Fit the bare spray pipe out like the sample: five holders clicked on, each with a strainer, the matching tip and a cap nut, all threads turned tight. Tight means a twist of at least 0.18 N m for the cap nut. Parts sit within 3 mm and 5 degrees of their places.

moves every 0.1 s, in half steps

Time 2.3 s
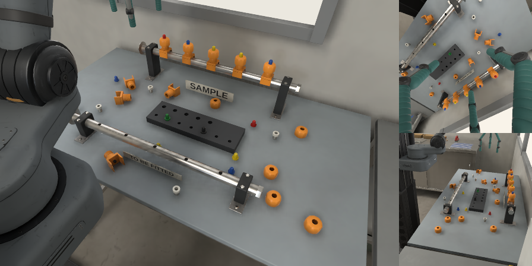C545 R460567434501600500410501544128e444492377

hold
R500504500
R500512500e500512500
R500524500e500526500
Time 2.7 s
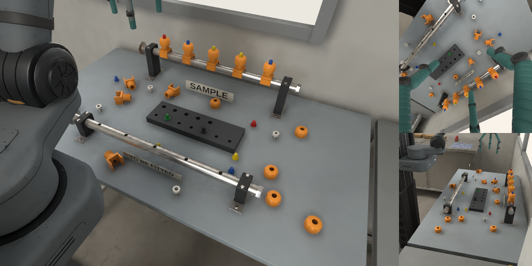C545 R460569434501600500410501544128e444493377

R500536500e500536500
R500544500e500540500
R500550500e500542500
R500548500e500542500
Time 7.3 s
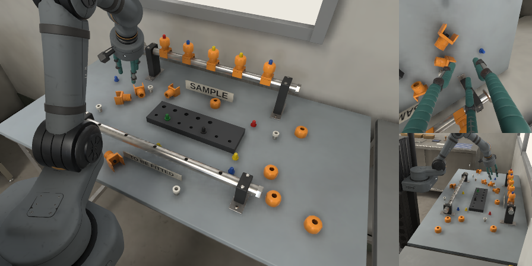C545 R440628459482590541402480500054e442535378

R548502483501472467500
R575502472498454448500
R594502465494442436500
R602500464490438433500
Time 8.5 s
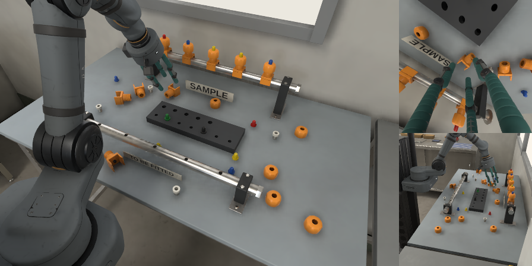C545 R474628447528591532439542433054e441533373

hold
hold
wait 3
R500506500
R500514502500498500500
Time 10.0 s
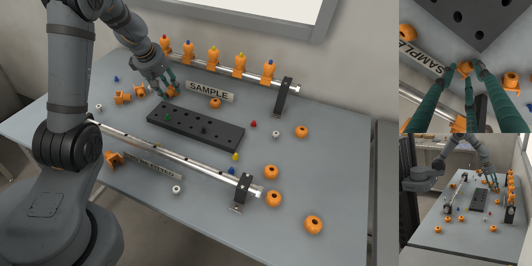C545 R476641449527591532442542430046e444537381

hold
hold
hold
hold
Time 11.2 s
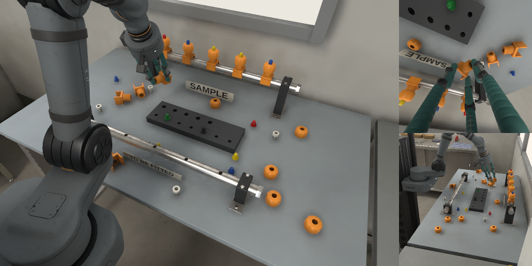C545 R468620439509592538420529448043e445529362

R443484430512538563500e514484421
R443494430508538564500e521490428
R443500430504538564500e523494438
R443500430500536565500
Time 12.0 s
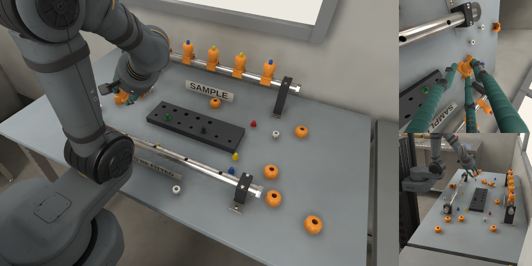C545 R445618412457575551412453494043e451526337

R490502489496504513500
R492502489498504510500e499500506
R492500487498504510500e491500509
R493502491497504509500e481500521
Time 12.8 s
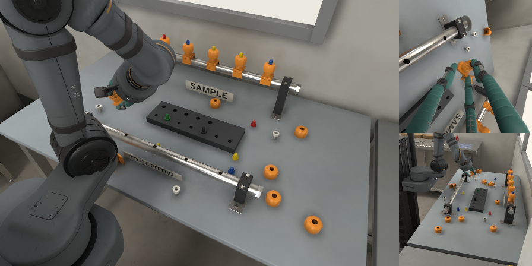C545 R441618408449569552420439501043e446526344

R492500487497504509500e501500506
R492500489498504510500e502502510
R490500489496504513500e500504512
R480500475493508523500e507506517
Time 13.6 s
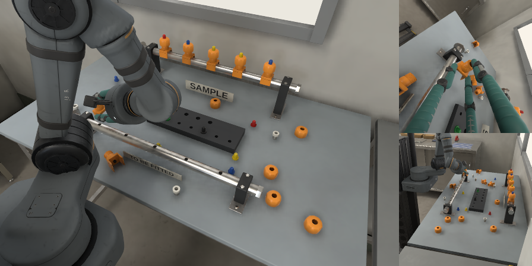C545 R431617394432549554454413520043e452529348

R474508465487506532500e542524498
R483516478493502519500e534522499
R493516491495500509500e521520503
R498512498e509512503
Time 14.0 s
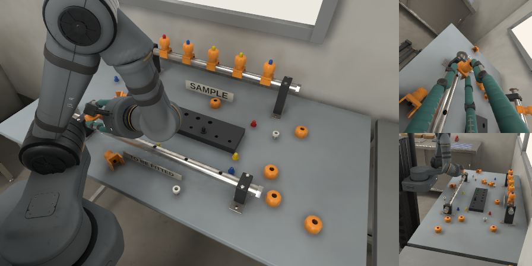C545 R428620390426541554467409525043e460534347

hold
R500502500
hold
hold
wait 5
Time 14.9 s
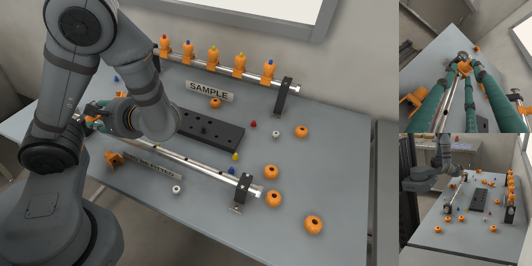C545 R428620390427542553466409525043e460534348

R502500502500498500500
R503500504500494500500
R503502506500488500500e501514518
R505506507502482502500
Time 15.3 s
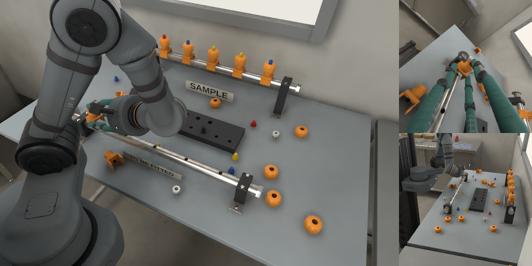C545 R428621391423542548465409523043e460536350

R505516509502484502500
R507524509500486500500
R503524504
R500522500500498498500
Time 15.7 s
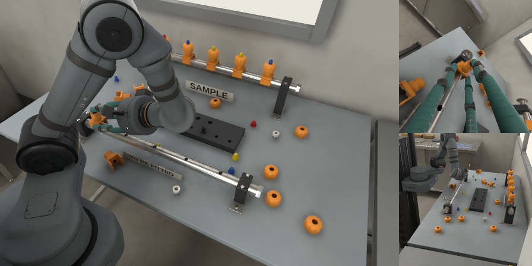C545 R429625393419541542464409519043e466541355

R500522500
R500526500497498496500
R500528500497498494500
R498528500497500492500
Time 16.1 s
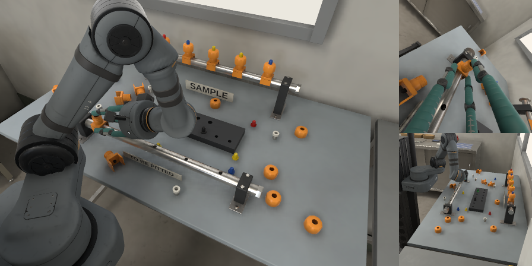C545 R430628392418540542464408519043e469543356

R498524500497500492500
R498524500
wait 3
R498520500
R498512500497498492500
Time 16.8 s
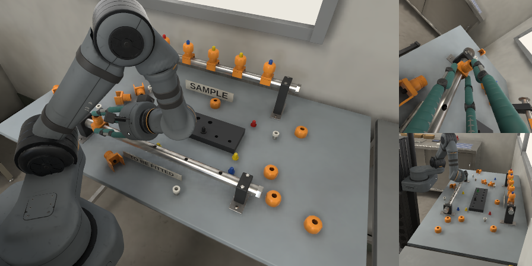C545 R430628392418540542465408519043e470544356

R498504500497498494500
R498498500497498496500
R498494500
hold
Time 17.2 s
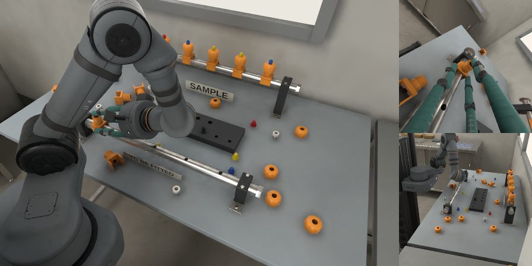C545 R430628392419541541463409519043e469543356

R498494500
hold
hold
R498496500503500504511
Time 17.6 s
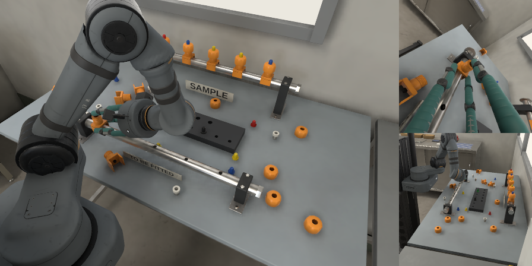C545 R430628393419543541462410520043e468542356

hold
hold
hold
hold
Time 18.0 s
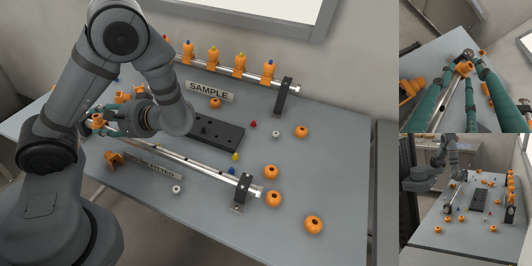C545 R429628393419541541464409519054e469543356

hold
R500494500
R500484500
R500468498498500498500
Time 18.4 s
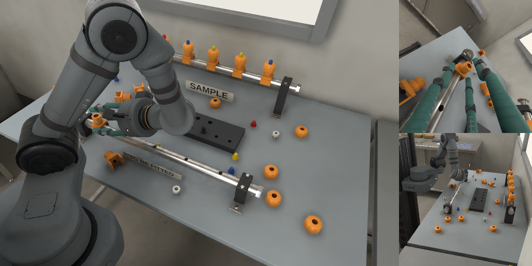C545 R429626393419541541464409519054e467541355

R502448498495500497500
R501446496490500489500
R503462491483502482500
R502480486478502475500
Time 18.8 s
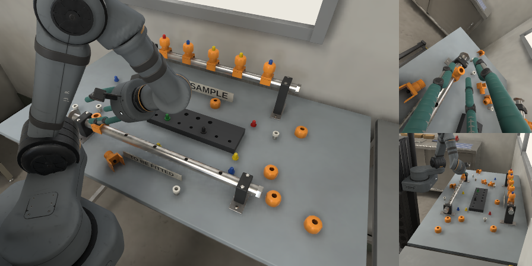C545 R430616391423551538456414527054e452532352

R503496483473502472500
R503504483471504470500
R504504485471504468500
R503504483471504468500
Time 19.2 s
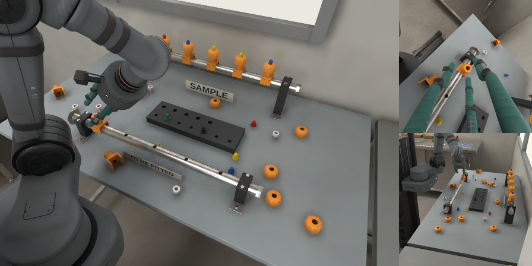C545 R431616388439575526439435545054e432527347

R505504481473506468500
R507504483472506466500
R505504483472508466500
R505504483474508465500
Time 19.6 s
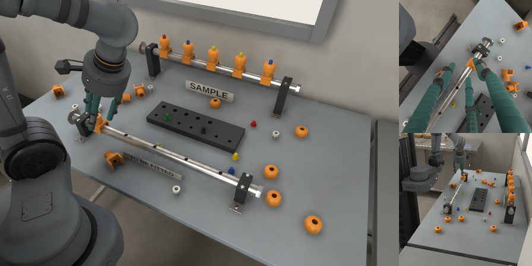C545 R432616384462592510428464559054e418525341

R505502481474508465500
R507500481474508465500
R507502483474508465500
R505502483476508465500
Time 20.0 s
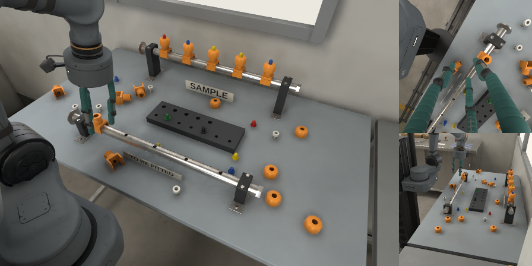C545 R434617380488599493426496568054e411525338

R505500481476508463500
R507500481478508463500
R507504483480508465500
R506516487483508468500
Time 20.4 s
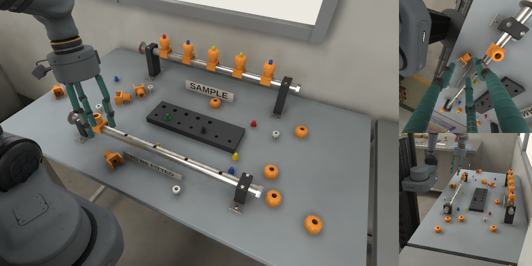C545 R435617376515596476434528570054e407526341

R504534489486506476500
R503546491491502483500
R501548494495502491500
R499538496
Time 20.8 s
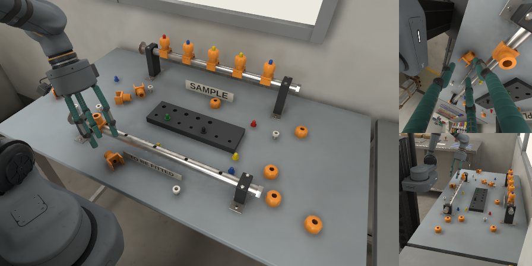C545 R436626374527591468441542569054e406528348

R500522500
R500508500
hold
R500500500
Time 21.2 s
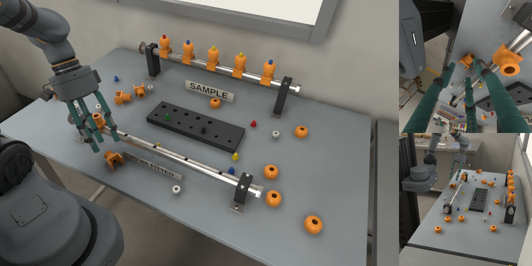C545 R436629374527591468441542569054e406529350

hold
hold
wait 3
R500506500500498498500
R502512498500496498500
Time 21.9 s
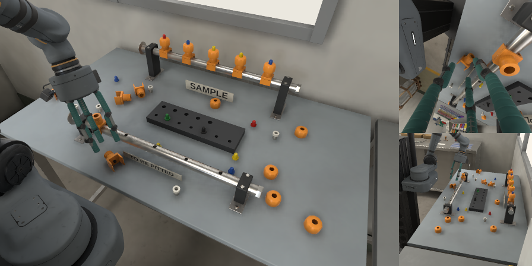C545 R436629374528591468441542569054e406529350

R501524496500494500500
R501534496500492500500
R503536495500492500500e495510509
R507532495
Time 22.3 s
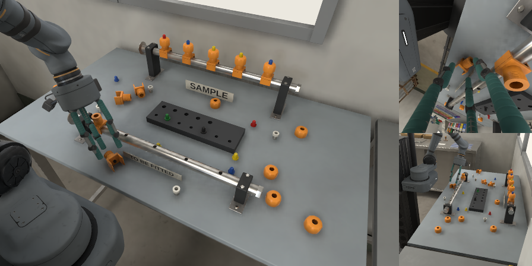C545 R437636373529590469437543565054e406530352

R507526491502498500500
R507520493502498500476
R503512495
R502506498
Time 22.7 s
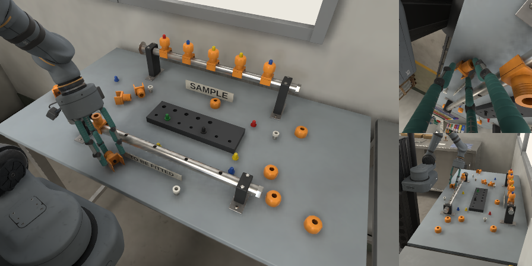C545 R438641372530591470437542565049e406531354

hold
hold
hold
hold
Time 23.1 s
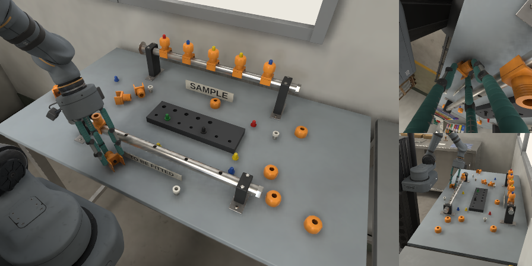C545 R438641372530591470437542565044e406531354

R500492500
R500478500
R500452500500500502500
R500430502501500504500
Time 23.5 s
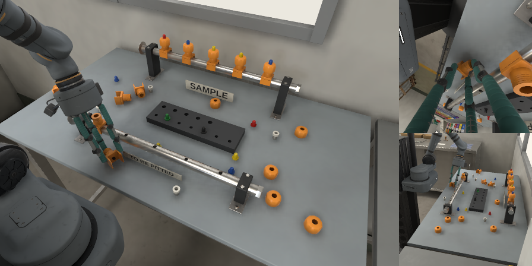C545 R438635372530591471436541565043e406529350

R504424501506500511500
R507430503511498521500
R509450505516496528500
R511472506519496533500
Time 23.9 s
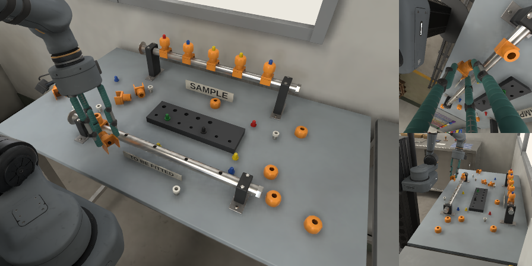C545 R439621372517597480430526567043e406526337

R511488508522496535500
R511496508524496535500
R511500508525496533500
R511500508525496533500
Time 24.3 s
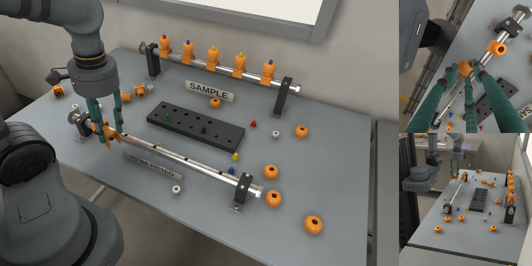C545 R442619374490600498426494567043e410526335

R511498508523494533500
R511498508526494535500
R511498506526494535500
R511498506525496533500
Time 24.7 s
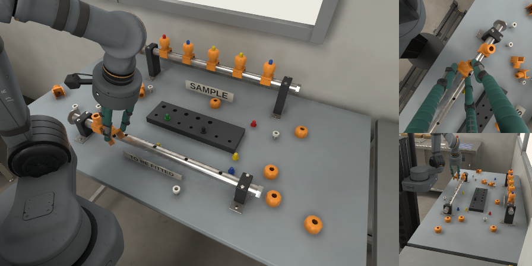C545 R444619375464592517429462559043e421526341

R511498506527496532500
R511496506527496532500
R511496506527496530500
R511498506527496530500
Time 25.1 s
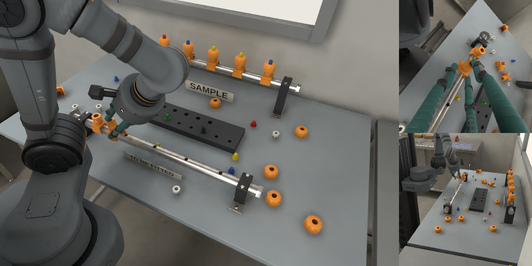C545 R446618377443575533441434547043e442527345

R511496504527496532500e607526500
R513496504527498530500e602536494
R509498505524498525500
R507498505519498521500
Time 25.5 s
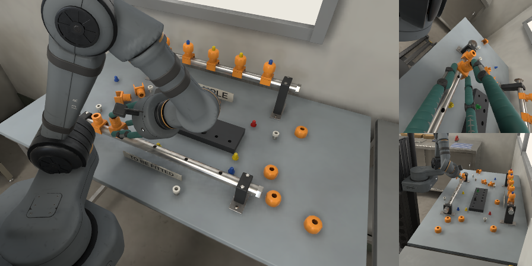C545 R449617378427552545458414530043e464534344

R507506503514500514500
R504516501507500509500
R500516500503500504500
R500512500
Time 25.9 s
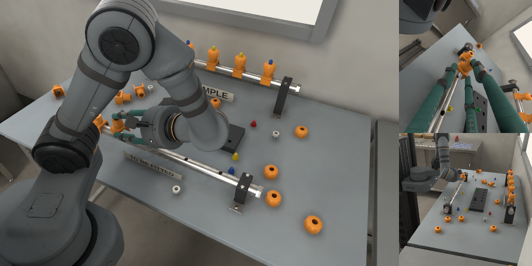C545 R449620379423542548465409523043e475539343

hold
hold
hold
hold
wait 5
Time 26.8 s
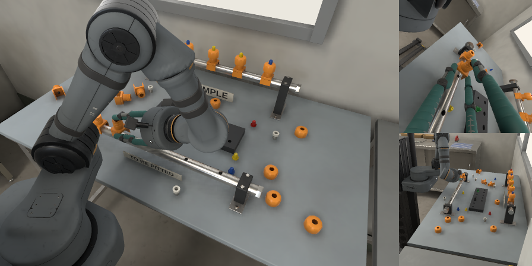C545 R449620379423542548464409523043e475539343

R503502504502496502500
R505506507502492502500
R510516511500490500500
R512526510500488500500
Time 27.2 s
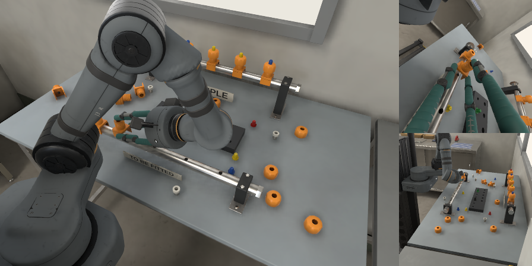C545 R451622380420541544464409521043e478541346

R507526507
R505522503500498498500
R500520500
R500526500499500494500
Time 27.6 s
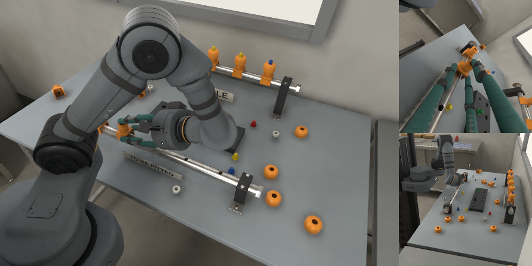C545 R452626381418540542465408518043e483545348

R500532500
R500530500497498492500
R498528500
R498522500
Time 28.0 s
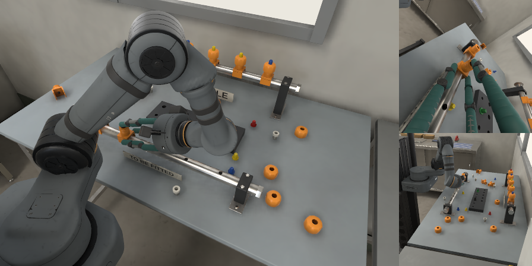C545 R452629381418540542465408518043e485547348

R498524500
hold
R498522502
R498520502
R498512502497498492500
R498504502497498494500
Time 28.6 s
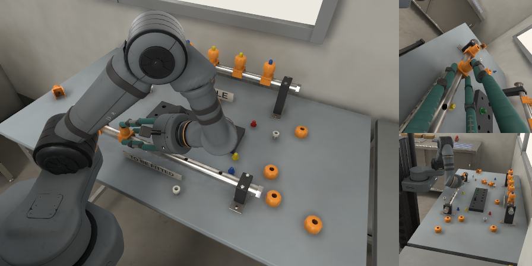C545 R452629381419540542465408518043e485547348

R498498502497498496500
R498494500500498498500
hold
R498494500
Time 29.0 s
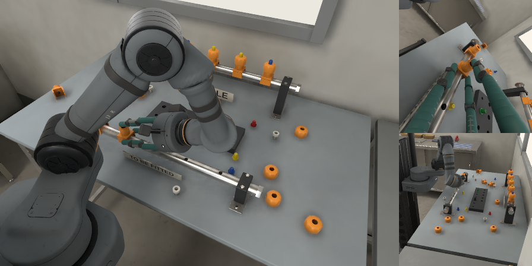C545 R452629381419541541463409519043e483546348

hold
hold
R498494500500500502511
hold
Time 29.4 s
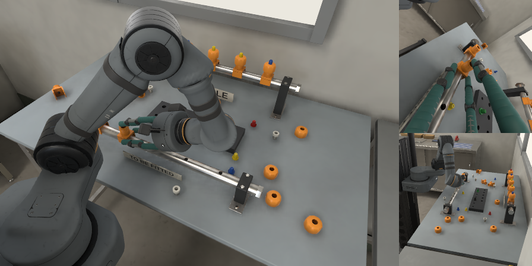C545 R452628381419541541463409519046e483546348

hold
hold
hold
hold
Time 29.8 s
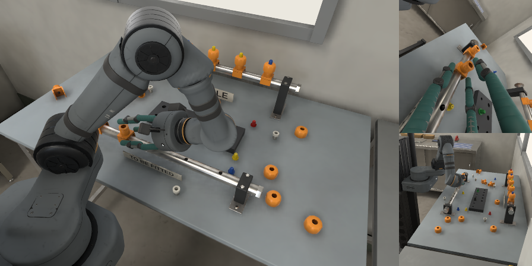C545 R452628381419541541464409519054e483546348

R500496500
R500486500
R500466502
R499442504502500498500
